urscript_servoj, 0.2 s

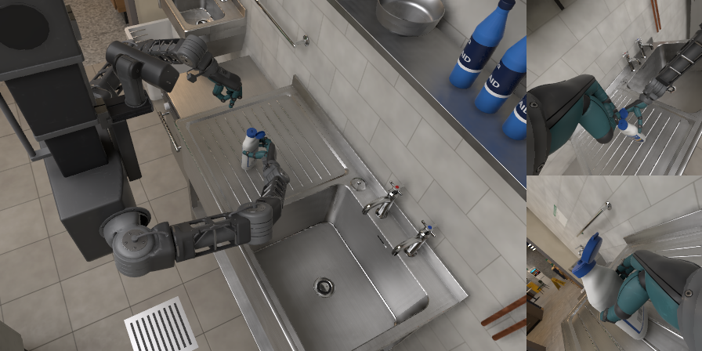R joints 82 9 -124 62 -136 -29 -57, 578 155 1021, -40 85 -35, 90 43 1, 72, tips 14 4 125, 20 91 125, 4 91 125, -13 87 122. L joints 75 55 -47 123 77 -85 36, 479 156 1286, 3 -8 -100, -88 46 -6, 0, tips 21 -44 80, 17 -48 125, 6 -44 75, -10 -40 66. Torso joints 454. Camera 51 -757 2288, 32 49 -81, 89 -46 7
servoj([1.4346, 0.1533, -2.1576, 1.0742, -2.3747, -0.5064, -0.9961]) # right
rq_move(64) # right
set_thumb([0.014, 0.004, 0.125]) # right
set_index([0.020, 0.091, 0.125]) # right
set_middle([0.004, 0.091, 0.125]) # right
set_ring([-0.013, 0.087, 0.122]) # right
servoj([1.3053, 0.9545, -0.8263, 2.1455, 1.3408, -1.4919, 0.6196]) # left
rq_move(255) # left
set_thumb([0.021, -0.044, 0.080]) # left
set_index([0.017, -0.048, 0.125]) # left
set_middle([0.006, -0.044, 0.075]) # left
set_ring([-0.010, -0.040, 0.066]) # left
set_torso([0.454])

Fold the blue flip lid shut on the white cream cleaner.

servoj([1.4979, 0.2116, -2.1606, 1.1699, -2.3689, -0.4896, -0.9761]) # right
rq_move(104) # right
set_thumb([0.018, 0.047, 0.117]) # right
set_index([0.020, 0.065, 0.123]) # right
set_middle([0.004, 0.078, 0.123]) # right
set_ring([-0.012, 0.081, 0.122]) # right
servoj([1.2830, 0.8517, -0.8569, 2.1216, 1.3230, -1.4229, 0.5506]) # left
set_index([0.017, -0.049, 0.125]) # left
set_middle([0.006, -0.043, 0.075]) # left
